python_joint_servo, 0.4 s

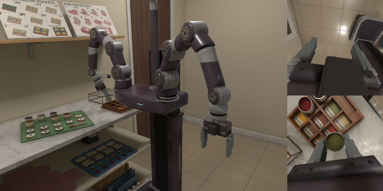R joints 81 17 27 121 -35 36 -21, 21 -424 115, -37 20 -91, 45 89 1, 47. L joints 72 23 28 103 0 26 -72, 173 528 97, 0 0 -100, 0 -100 0, 94. Torso joints 766. Base. Camera 885 858 542, -67 -69 -27, -71 71 -4
right.servo_j([1.413, 0.305, 0.464, 2.120, -0.616, 0.623, -0.373])
right.gripper.move(0.047)
left.servo_j([1.249, 0.402, 0.486, 1.799, 0.000, 0.456, -1.249])
left.gripper.move(0.094)
torso.move(0.766)
base.move(0.000, 0.000, 0.000)

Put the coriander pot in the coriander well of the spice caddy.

right.servo_j([1.669, 0.327, 0.489, 2.095, -0.664, 0.611, -0.331])
right.gripper.move(0.037)
left.servo_j([1.248, 0.402, 0.486, 1.799, -0.001, 0.456, -1.247])
